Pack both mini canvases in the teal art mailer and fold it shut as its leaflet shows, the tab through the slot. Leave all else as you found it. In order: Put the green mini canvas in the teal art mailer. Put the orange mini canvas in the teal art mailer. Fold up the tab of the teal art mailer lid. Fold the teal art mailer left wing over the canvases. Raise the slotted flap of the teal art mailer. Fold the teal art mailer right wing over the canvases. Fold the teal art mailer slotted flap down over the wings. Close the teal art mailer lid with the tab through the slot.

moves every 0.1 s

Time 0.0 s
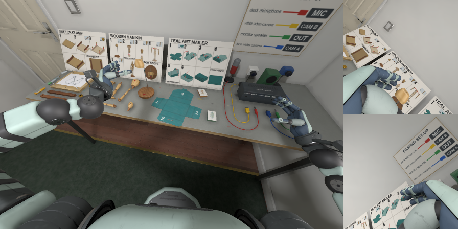C551 R596579321414487549551477583081t513490603i518589604m503590605r489590602e616600207 L448558357567495574574496433081t513510603i518411604m503411605r489410602e377560266

R499500499 L499501499
R500498499 L499499499
R500493499e501492501 L499494499e500491500
R500486499e500484501 L500486499e500484501
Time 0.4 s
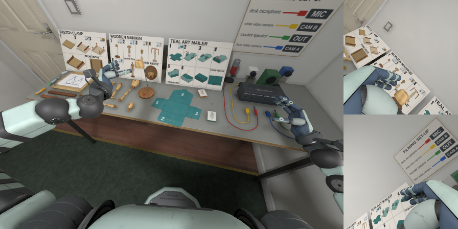C551 R596578321414487549551477583081t513490603i518589604m503590605r489590602e616601207 L448557357567495574574496433081t513510603i518411604m503411605r489410602e377561266

R499479499e500477501 L500479499e500477501
R499475499e501475501 L499475499e501473500
R499474499e502475501 L499473499e501473500
R500477499e501478501 L499478499e501476500
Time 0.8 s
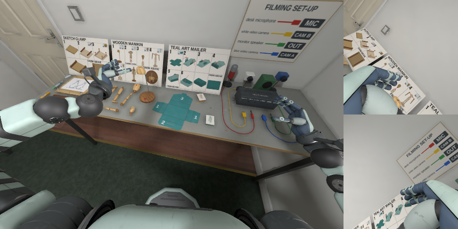C551 R596577322414487549551477583081t513490603i518589604m503590605r489590602e616601207 L448556357567495574574496433081t513510603i518411604m503411605r489410602e378560266

R500479499e501479501 L500480499e501478500
R500481499e501480501 L500481499e501479501
R499482499e500480501 L499483499e500480501
R499480499e500479501 L499481499e500478500
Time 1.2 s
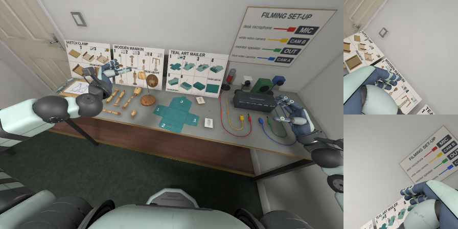C551 R596577322414487549551477583081t513490603i518589604m503590605r489590602e616601207 L448556357567495574574496433081t513510603i518411604m503411605r489410602e378560266

R499479499e500478501 L499480499e500477500
R500479499e501477501 L499479499e501476500
R500482499e501479500 L499482499e500479500
R499488499e500482500 L500488499e499484500
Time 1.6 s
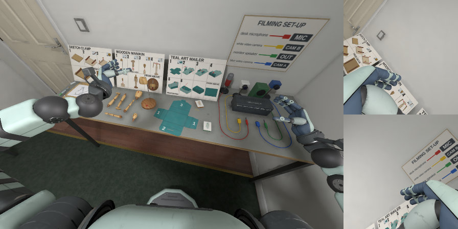C551 R596577322414487549551477583081t513490603i518589604m503590605r489590602e616600207 L448556357567494574574496433081t513510603i518411604m503411605r489410602e378560266

hold
hold
R500501499
hold
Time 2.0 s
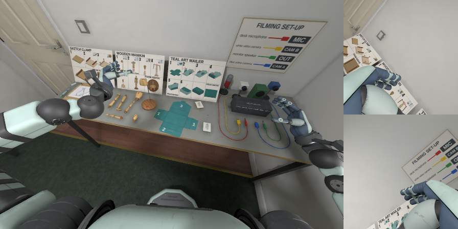C551 R596579322414487549551477583081t513490603i518589604m503590605r489590602e616600207 L448558357567495574574496433081t513510603i518411604m503411605r489410602e377560266

hold
B501500499
B509503493
B522508482
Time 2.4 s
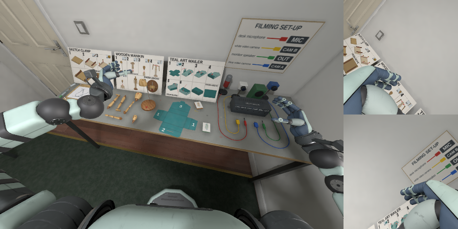C551 R596579322414486549551476583081t513490603i518589604m503590605r489590602e616600209 L448557357567494574574496433081t513510603i518411604m503411605r489410602e377560266

B536512470
B545514463
B548515460
B546515462
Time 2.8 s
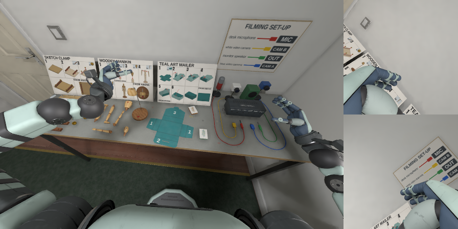C551 R596579321414487549551477583081t513490603i518589604m503590605r489590602e617600205 L448558357567495574574495433081t513510603i518411604m503411605r489410602e378560261

B539513468
B527508478
B512504489
hold
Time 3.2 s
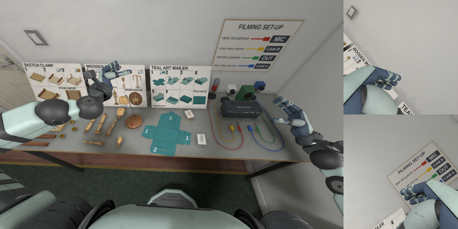C552 R596579320414487549551477583081t513490603i518589604m503590605r489590602e616600204 L448558356567495574574495433081t513510603i518411604m503411605r489410602e377560264

hold
hold
hold
hold
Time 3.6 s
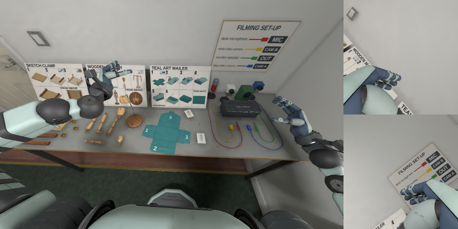C551 R596579322414487549551477583081t513490603i518589604m503590605r489590602e616600207 L448558357567495574574496433081t513510603i518411604m503411605r489410602e377560266

hold
hold
hold
hold
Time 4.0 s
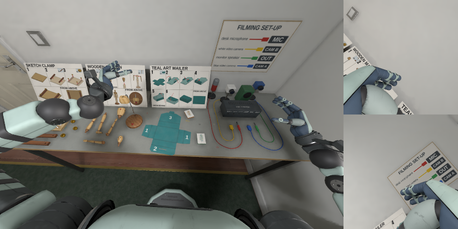C551 R596579321414487549551477583081t513490603i518589604m503590605r489590602e616600207 L448557357567495574574496433081t513510603i518411604m503411605r489410602e377560266

hold
Lt503499501i500498499
Lt526483502i501492496m500494499r500498499
Lt546457492i503478487m500485496r499490496
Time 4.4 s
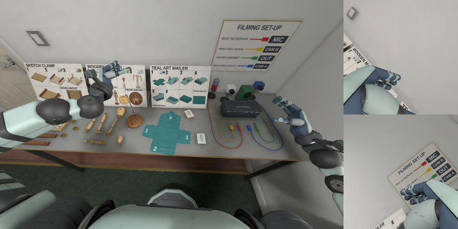C551 R596579322414487549551477583081t513490603i518589604m503590605r489590602e616600207 L448558357567495574574496433081t521506605i518410604m503409605r489409602e377560266

Lt545434475i504472481m500471488r498484493
Lt516426462i504476481m500472486r496474483
Lt491444467i502488488r497482488
Lt482469482i501496496m500491493
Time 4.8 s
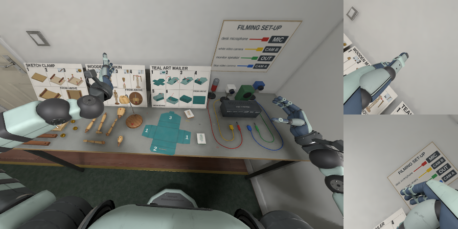C551 R596579322414487549551477583081t513490603i518589604m503590605r489590602e616600207 L448558357567495574574496433030t558422567i522381584m503376591r486383587e377560266

Lt490490494i500499499m500495495r499495495
Lt494499503i501505505m500514509r500503502
Lt492507510i502514512m501562515r502539517
Lt486512513i502516513m501588486r505579501
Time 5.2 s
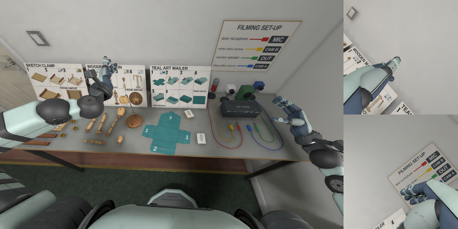C551 R596579322414487549551477583081t513490603i518589604m503590605r489590602e616600207 L448558357567495574574496433004t546420572i524390592m504417605r487407600e377560266

Lt480515510i501518512m501569454r506577462
Lt484511505m500530456r504543448
Lt492507502i500510504
Lt497502501i500504502m500500494
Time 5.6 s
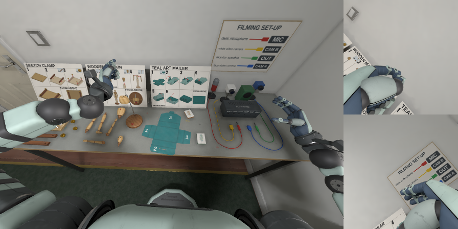C551 R596579322414487549551477583081t513490603i518589604m503590605r489590602e616600207 L448558357567495574574496433000t528433579i524407602m504467558r491468551e377560266

Lt500502501i500502501m500499495r500500497
Lt500501500i500501500
Ri499500500m500490501r500495501
Ri497500500m500463490r500472498
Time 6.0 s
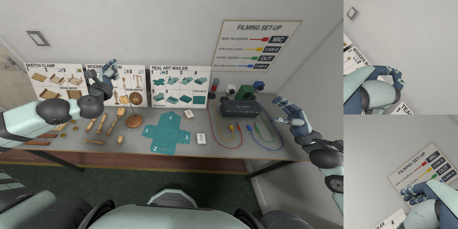C551 R596579322414487549551477583081t513490603i518589604m503587606r489589602e616600207 L448558357567495574574496433000t528434580i524408602m504466554r491468549e377560266

Ri496500500m501451469r501448478
Ri496500500m502464462r502455460
Rm501485472r500476459
Rr501494478
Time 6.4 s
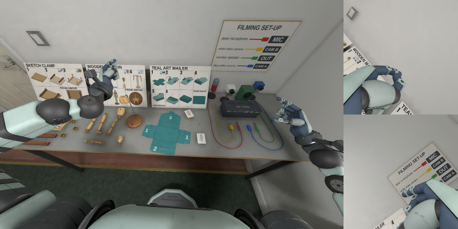C551 R596579322414487549551477583061t513490603i513589604m505537567r491534562e616600207 L448558357567495574574496433000t528434579i524408602m504466554r491468549e377560266

Rm500498494
Rm500499496r501500496
R497503500502499497500t500503501i500493502 L499505498500501503500
R492509501505497491500t500505501i500492501 L499513496500504508500
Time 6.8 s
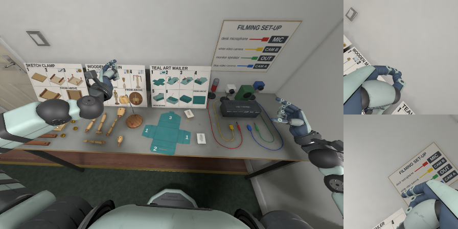C551 R595580322413489548549473583057t513491604i513585605m505536563r492534556e616600207 L448559356568497573573498432000t528434579i524408602m504466554r491468549e377560266

R486515503508495484500i500494501 L499522494501507515500
R481520505510493478500t500504500i500498500 L498529492501509520500
R478523505512492474500t500503501i500498501 L497534491501510524500
R477524505513492473500t500507501i500493501m500500499r500500498 L498534491502510525500
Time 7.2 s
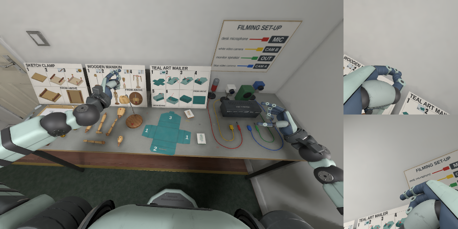C551 R589587323409508540531451582050t513496604i513581606m505536563r492534556e619596213 L448570354574515565563516424000t528434579i524408602m504466554r491468549e374568259

R477525505513492473500t500502500i500500499m501500500r499500500 L499534490502511525500
R477524505513492473500i500502499 L500534490501511525500
R476525505513492473500r500500501 L500535491501511525500
R475525505513491473500i500502500 L500536491501511526500
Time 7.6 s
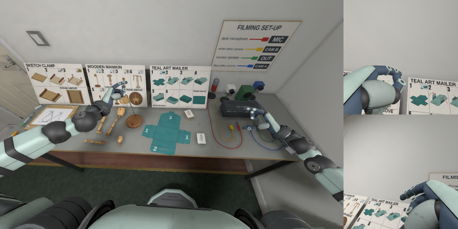C551 R578600326415541533494429570047t513498605i513580605m506536562r491534556e623587223 L448587349572545553538539416000t528434579i524408602m504466554r491468549e372573254

R476524505513491473500 L499535491500510525500
R476525504513492473500 L500535491501510525500
R476525504513492473500 L501535490501510525500
R475525504513492473500 L501535490501510525500
